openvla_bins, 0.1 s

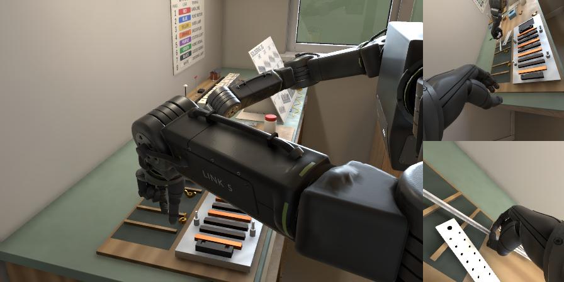R -65 57 1052, -1 93 37, -97 -10 23, 0, tips 14 33 90, 16 43 92, 5 37 54, -8 34 48, -18 34 44. L -65 113 586, 0 92 40, 31 38 -87, 16, tips 13 -25 105, 20 -53 105, 5 -53 105, -9 -34 55, -18 -33 50. Base. Camera 514, 0 -91 -41

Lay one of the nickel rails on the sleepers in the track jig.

133 129 113 128 128 128 0 128 128 128 128 128 128 128 128 128 128 128 128 128 128 128 128 128 128 128 128 128 49 128 128 128 128 128 128 128 128 128 128 128 128 128 128 128 128 128 128
